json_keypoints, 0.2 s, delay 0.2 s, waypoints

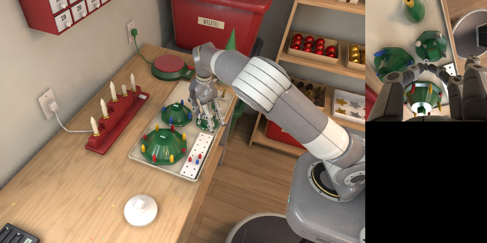R 565 -190 80, 0 0 -100, -91 41 0, 6, tips 0 -16 175, 30 105 172, 0 14 178, -30 94 176. Camera 322 626 896, 26 -65 -72, -92 -40 3
{"arm": {"points": [565.8, -189.9, 199.7, 577.4, -195.5, 79.7, 553.4, -184.8, 79.7], "thumb": [0.0, -15.6, 175.2], "index": [30.3, 104.6, 172.5], "middle": [0.0, 14.0, 177.6], "ring": [-30.3, 94.3, 176.5]}}

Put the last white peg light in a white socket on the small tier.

{"arm": {"points": [564.0, -190.8, 188.6, 572.9, -195.0, 68.6, 554.6, -187.0, 68.6], "thumb": [0.0, -8.5, 172.6], "index": [30.3, 108.5, 169.7], "middle": [0.0, 3.3, 173.4], "ring": [-30.3, 94.2, 176.6]}}
